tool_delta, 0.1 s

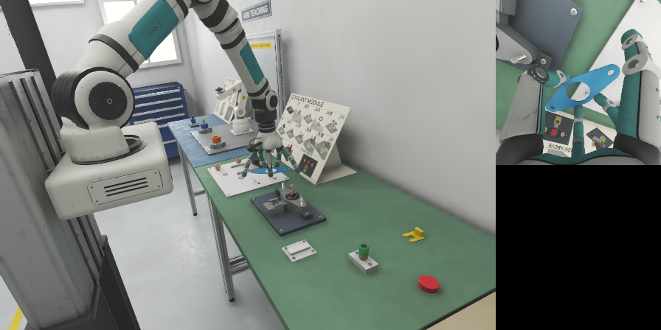R 34 444 967, 0 100 1, 7 -1 100, 57, tips 0 -36 146, 94 -31 143, 21 30 146, -21 30 146, -97 -31 141. Base. Camera 515, -4 40 92, 99 11 0

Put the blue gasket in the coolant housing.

R475468490501499539485t500505498i499500501m498496499r503496499l502501501 B500500500
